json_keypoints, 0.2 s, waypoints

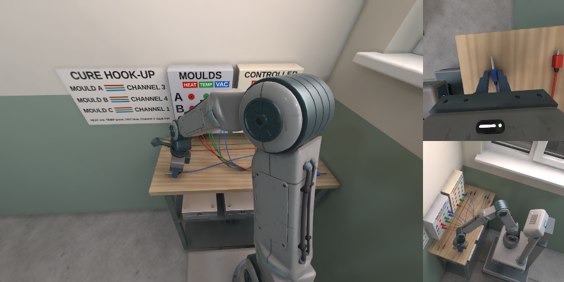R 423 273 15, -1 26 -97, 100 0 -1, 20. Base. Camera 7 145 539, 76 -4 -65, -6 -100 0
{"arm": {"points": [424.4, 241.8, 130.7, 403.1, 272.6, 14.9, 442.9, 272.7, 14.5]}, "base": [0.0, 0.0, 0.000]}

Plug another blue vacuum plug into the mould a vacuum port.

{"arm": {"points": [425.0, 215.1, 122.2, 404.1, 270.1, 15.8, 443.9, 270.3, 15.5]}, "base": [-0.1, 0.0, 0.000]}
